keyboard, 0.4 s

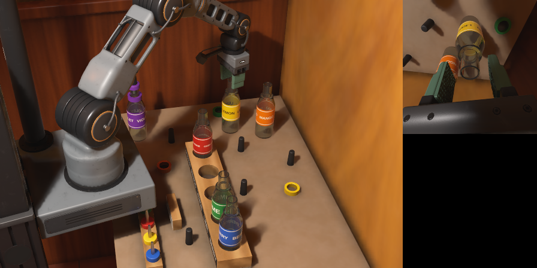R 92 985 1485, 0 100 0, -51 0 86, 50. Base. Camera 1178, 0 63 78, 100 0 0

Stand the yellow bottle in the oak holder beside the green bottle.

> f22 x14
